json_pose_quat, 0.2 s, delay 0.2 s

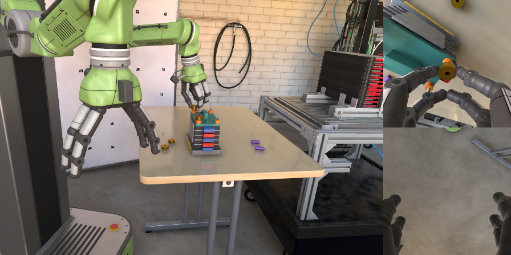R 411 -423 885, 0 0 -100, 61 79 0, 126, tips 18 -74 147, 18 74 147, -18 74 147, -18 -74 147. L 475 148 838, 18 22 -96, -76 65 0, 20, tips 18 18 147, 18 -18 147, -18 -7 142, -18 6 142. Base. Camera 606 -847 1099, -14 93 -33, 98 17 5
{"right": {"position": [0.411, -0.423, 0.885], "rotation": [0.000, 0.325, 0.946, -0.001], "gripper": 0.126, "thumb": [0.018, -0.074, 0.147], "index": [0.018, 0.074, 0.147], "middle": [-0.018, 0.074, 0.147], "ring": [-0.018, -0.074, 0.147]}, "left": {"position": [0.475, 0.148, 0.838], "rotation": [0.130, -0.415, 0.898, 0.060], "gripper": 0.020, "thumb": [0.018, 0.018, 0.147], "index": [0.018, -0.018, 0.147], "middle": [-0.018, -0.007, 0.142], "ring": [-0.018, 0.006, 0.142]}, "base": [0.000, 0.000, 0.000]}

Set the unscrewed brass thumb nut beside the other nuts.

{"right": {"rotation": [0.000, 0.325, 0.946, 0.000]}, "left": {"position": [0.459, 0.150, 0.839], "rotation": [0.085, -0.794, 0.591, 0.116], "gripper": 0.005, "thumb": [0.019, 0.007, 0.142], "index": [0.018, -0.002, 0.141], "middle": [-0.018, -0.004, 0.141], "ring": [-0.018, 0.003, 0.141]}}
